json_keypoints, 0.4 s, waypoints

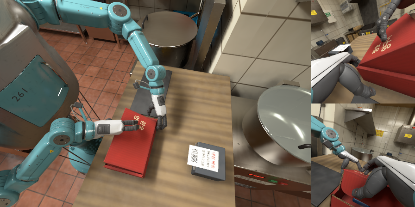R 439 5 123, 26 53 -81, 95 1 31, 58, tips 15 10 125, 21 83 125, 4 84 125. L 529 72 44, -23 -30 -93, -72 70 -5, 71, tips 15 -4 124, 21 -90 125, 4 -89 125. Camera 605 -188 649, -12 50 -85, 97 23 -1
{"right": {"points": [408.1, -59.1, 219.9, 401.5, 4.7, 111.2, 476.0, 5.1, 135.1], "thumb": [15.0, 10.2, 124.6], "index": [21.4, 83.2, 125.0], "middle": [4.3, 83.8, 125.0]}, "left": {"points": [556.3, 108.5, 155.6, 496.7, 103.9, 42.0, 561.6, 40.9, 46.7], "thumb": [15.1, -3.9, 124.2], "index": [21.2, -89.8, 125.4], "middle": [4.4, -89.3, 125.0]}}

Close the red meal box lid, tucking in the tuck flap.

{"right": {"points": [405.0, -59.6, 214.6, 409.5, 4.0, 108.2, 469.1, 3.9, 129.4], "thumb": [11.9, 15.3, 123.6], "index": [21.3, 83.4, 125.0], "middle": [3.5, 83.4, 125.8]}, "left": {"points": [556.4, 108.3, 155.1, 497.4, 103.3, 41.7, 561.1, 41.2, 46.2], "thumb": [15.0, -3.5, 124.2], "index": [21.2, -86.8, 124.6], "middle": [4.7, -89.0, 125.0]}}
